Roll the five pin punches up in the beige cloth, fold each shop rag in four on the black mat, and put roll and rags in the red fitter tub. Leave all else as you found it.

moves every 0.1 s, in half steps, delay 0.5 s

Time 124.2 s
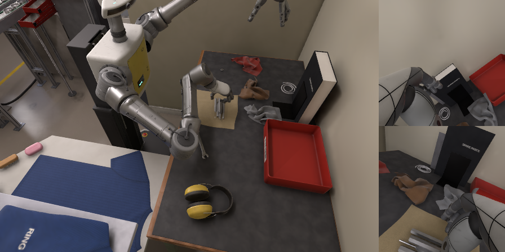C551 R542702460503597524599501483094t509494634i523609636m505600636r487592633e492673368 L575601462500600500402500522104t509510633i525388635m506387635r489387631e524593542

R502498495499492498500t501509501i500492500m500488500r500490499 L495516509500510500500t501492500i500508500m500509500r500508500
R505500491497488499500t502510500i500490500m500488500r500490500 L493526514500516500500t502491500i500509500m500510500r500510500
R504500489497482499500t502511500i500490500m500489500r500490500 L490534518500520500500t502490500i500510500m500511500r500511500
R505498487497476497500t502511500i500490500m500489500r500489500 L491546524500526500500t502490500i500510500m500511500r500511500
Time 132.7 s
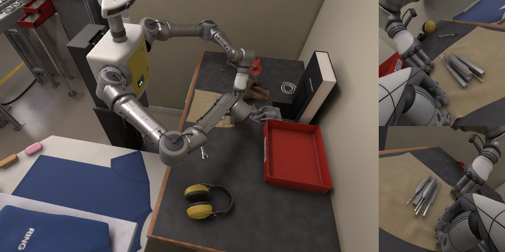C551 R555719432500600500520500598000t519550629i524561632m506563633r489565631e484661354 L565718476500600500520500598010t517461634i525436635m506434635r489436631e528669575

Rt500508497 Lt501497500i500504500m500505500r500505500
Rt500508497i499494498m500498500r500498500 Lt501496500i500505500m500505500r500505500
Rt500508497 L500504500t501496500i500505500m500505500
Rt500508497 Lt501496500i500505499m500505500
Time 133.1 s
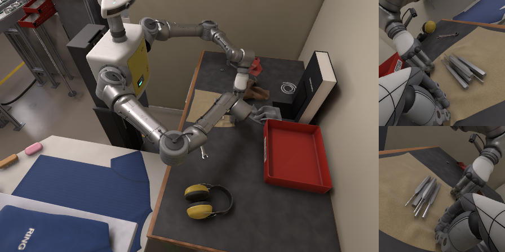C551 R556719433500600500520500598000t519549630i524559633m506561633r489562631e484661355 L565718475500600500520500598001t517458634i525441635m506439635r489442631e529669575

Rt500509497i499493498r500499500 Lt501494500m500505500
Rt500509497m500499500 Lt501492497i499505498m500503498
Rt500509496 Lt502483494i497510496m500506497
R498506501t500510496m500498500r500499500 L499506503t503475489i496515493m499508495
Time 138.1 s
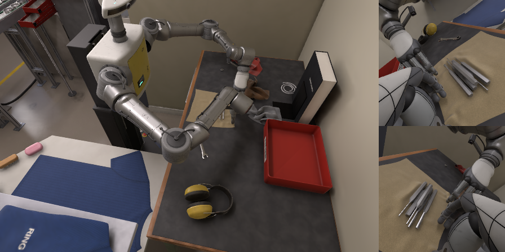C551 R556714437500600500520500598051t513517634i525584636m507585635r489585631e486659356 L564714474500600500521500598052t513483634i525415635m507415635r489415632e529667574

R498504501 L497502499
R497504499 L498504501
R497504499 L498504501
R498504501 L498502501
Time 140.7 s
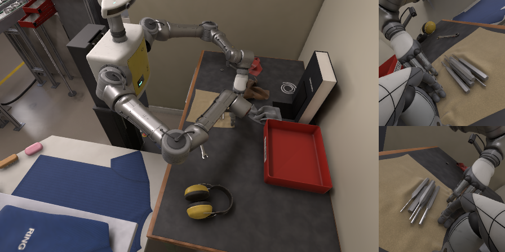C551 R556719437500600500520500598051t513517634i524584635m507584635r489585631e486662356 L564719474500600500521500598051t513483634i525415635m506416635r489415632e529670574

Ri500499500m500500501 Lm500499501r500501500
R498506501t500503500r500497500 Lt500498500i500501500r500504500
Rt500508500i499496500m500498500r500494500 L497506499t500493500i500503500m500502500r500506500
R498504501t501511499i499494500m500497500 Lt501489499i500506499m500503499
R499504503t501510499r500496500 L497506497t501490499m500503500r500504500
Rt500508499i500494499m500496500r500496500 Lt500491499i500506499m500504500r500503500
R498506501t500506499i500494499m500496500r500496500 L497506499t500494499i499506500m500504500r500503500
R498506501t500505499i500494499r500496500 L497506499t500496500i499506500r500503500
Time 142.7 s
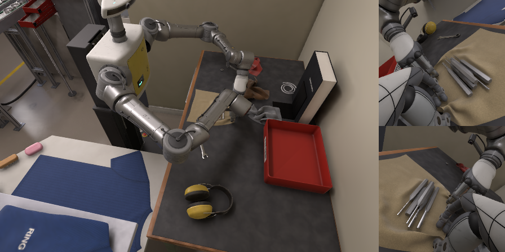C551 R556719439500600500520500598019t516536632i525572634m506571634r489570631e487662358 L564719471500600499521501598021t516464632i525426635m506427635r489430632e529670572

R498504501t499502499i500495499r500498500 L497506499t499498499i500506499
R498504501t499501500 Lt499498499
R498506501t499501500 L498506501t499499500m500501500r500501500
Rt499501500m500499500 L498506501t499499500
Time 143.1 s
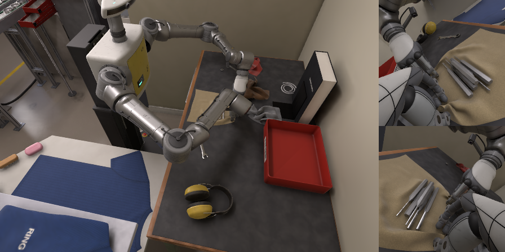C551 R556719440500600500520500598015t517538632i525570635m506570634r489567631e487662358 L563719471500600499521501598017t517462632i524428635m506430634r489432632e530670572

Rt499501500r500499500 Lt499499500
Rt499501500i499496500m500499500 Lt499499500i500504500r500501500
Rt499501500 Lt499499500
Rt499501500r500499500 Lt499499500m500501500
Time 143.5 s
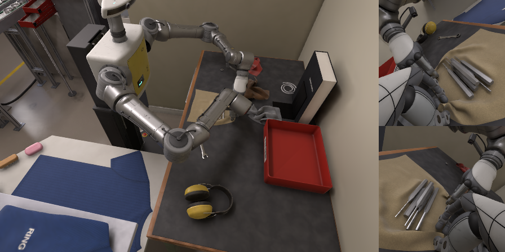C551 R556719440500600500520500598012t517540632i525568634m506568634r489566631e488662358 L563719470500600499520501598013t517460632i525430634m506432634r489434632e530670571

Rt499502500i500496499m500499500r500498500 L499506503t499499500i499505499r500501500
Rt499502500m500498500 Lt499498500
R499504498t500506498i500493498m500497500 Lt500495499i499507499m500502500r500501500
Rt500506498r500499500 L499504503t500495498i499507498m500502500r500501500
Rt500505498i499493498 Lt500495498i500508498m500503500r500502500
Rt499503499i499493498m500499499r500499500 Lt499497499i500508498
R497502497t499501500m500499500 L499502503t499498500
Rt499501500 Lt499499500m500501500r500501500
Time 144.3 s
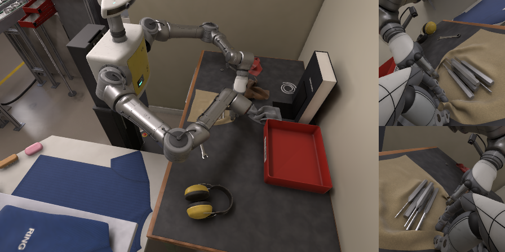C551 R556719440500600500520500598007t517542632i525567635m506565634r489563631e488662359 L563719470499600499520501598010t517458632i524432635m506433634r489435631e530670571

Rt499501500m500499500r500499500 L499502503t499498500m500502500r500501500
R497502499t499502500i499496499m500499500 Lt499498500i499504499r500502500
Rt499502499r500499500 Lt499497500i499505499
Rt499502499i499495499m500499500r500499500 Lt499497499m500502500r500502500
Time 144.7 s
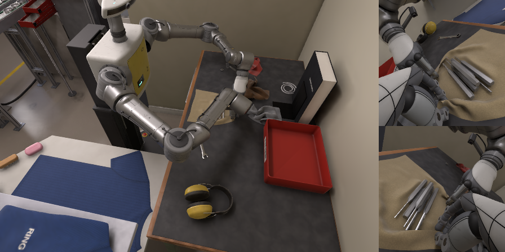C551 R556719441500600500520500598000t518548630i525565635m506563634r489562631e488662358 L563719470499600500520501598002t518453630i525435635m506436634r489437631e530670571

Rt499503499m500498500 Lt499496499i499506499
Rt499503499 Lt499496498m500503499r500502500
Rt499504499r500499500 Lt499496499i499507498
Rt499504499i500495499 Lt500495498
Rt499504499 Lt500495499
R497500499t499504499m500499500r500499500 L499502503501500497500t500495499
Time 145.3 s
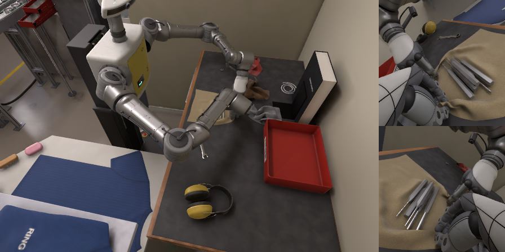C551 R556719440500600500520500598000t518547631i524562634m506561634r489560631e488662358 L563719470500600500521500598000t518453631i524438635m506438634r489440632e530670571

R496496500499500498500t500505498i499494498m500498499 L497498503500500496500t500495499r500501500
R494490501499500494500t500505498r500498500 L495492502499500494500t500495498i499507498m500502500
R492484502498500492500t500505498 L492486502498500492500t500495498i499508498m500503500
R492480502498500490500t500505498m500499500 L489480501498500490500t500494498r500501500
R490480502498500490500t500505498 L489480501498500490500t500494498
R490482502498500492500t500505498 L492482502498500490500t500493497i499508497m500502499r500502500
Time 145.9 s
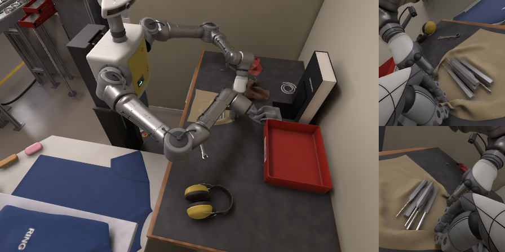C551 R556719440501600500520500598000t518547631i525561635m506561634r489559631e487662358 L563718470501600500521500598000t518453632i524438635m506439634r489442631e530670572

R494482501498500492500t500505498 L492484502498498492500t500492497
R495484502498500492500t500505498 L492486502498500492500t500492497
R495488502499500494500t500505498 L494488501499500494500t500492497
Rt500505498 L494492501t500492497
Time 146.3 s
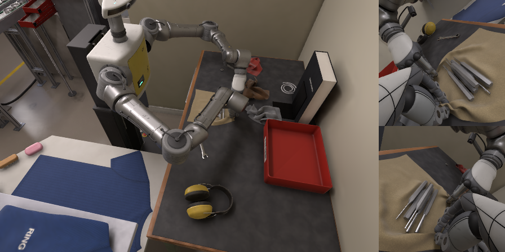C551 R555715440507600498520500598000t518547631i524561635m506559633r489557631e486660356 L562715470508600498521500598000t518453632i524439635m506441634r489443632e529669574

R497498499t500505498 Lt500492497
Rt500505498 Lt500492497
Rt500505498 Lt500492497
Rt500505498 Lt500492497
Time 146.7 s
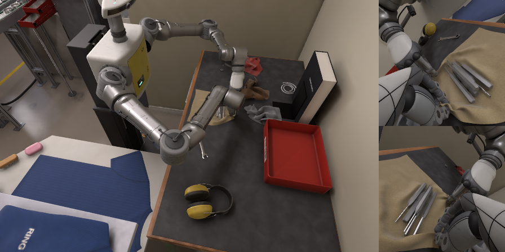C551 R554712441513599497520500598000t518547631i524561635m506559633r489557631e484659354 L561712471513599497520500598000t518453632i524439635m506441634r489444631e528668576

Rt500505498 Lt500492497
R494496501499500498500t500505498 L496496500501500497500t500492497
R492494502500500496500t500505498 L492494502499500494500t500492497
R490494502498500492500t500505498 L488492503498500492500t500492497
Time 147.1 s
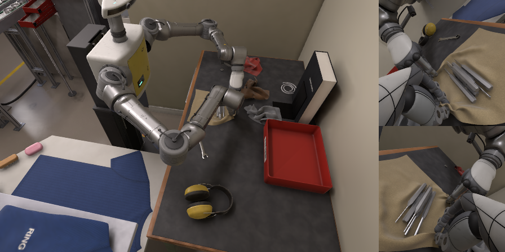C551 R554712441513599497520500598000t518547631i524561635m506559633r489557631e484659354 L561712471513599498520500598000t518453632i524439635m506441634r489444631e528668577

R487492501498500490500t500505498 L485492505498500490500t500492497
R486490502497500488500t500506498 L480492505497500488500t500492497
R484490503497500488500t500506498 L480492505497500488500t500492497
R482492504497500488500t500506498 L480492505497500488500t500492497
R481494502499500487500t500505498 L479494503497500488500t500492497
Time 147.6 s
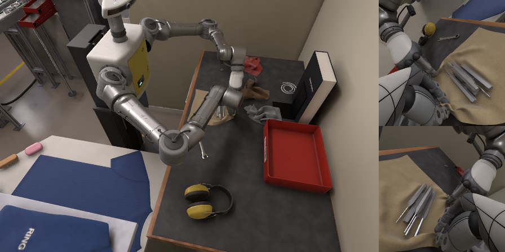C551 R554711441515599497520500598000t518547631i524561635m506559633r489557631e483659353 L560711471516599497520499598000t518453632i524439635m506441634r489444631e528668578

R481496502499500487500t500505498i499494498 L479496503499500487500t500492497
R482498504497500488500t500505498 L477496504499502487500t500492497
R480498505498500490500t500505498 L478496506497502488500t500492497
R478498506498500490500t500506498 L478498506498500490500t500492497
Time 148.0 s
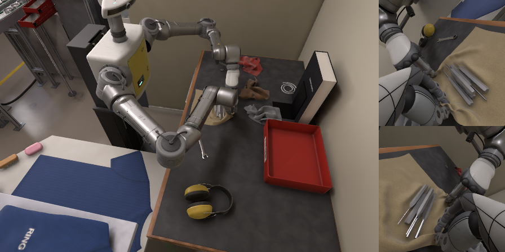C551 R551709441524597495520500598000t518547632i524561635m506559633r489557631e480659351 L557710472525597495520500598000t518453632i524439635m506441634r489444631e525669582

R480498505499500487500t500506498 L477498504498500490500t500492497
R479498503499500487500t500506498e488510492 L477500504499500489500t500492497
R481498502498500490500t500506498 L482500504498500490500t500492497
R486498504498498492500t500506498i499493498 L486498502498500492500t500492497
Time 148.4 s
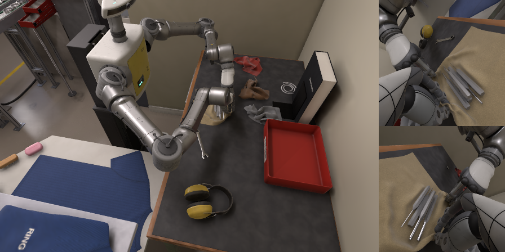C551 R548709442532594493521500598000t518547632i524561635m506559633r489557631e478661349 L553709472534594493520500598000t518453632i524439635m506441634r489444631e523671585

R491500504t500506498 L490498502t500492497
Rt500506498m500499500 Lt500492497
Rt500506498r500499500 Lt500492497
Rt500507498 Lt500492497
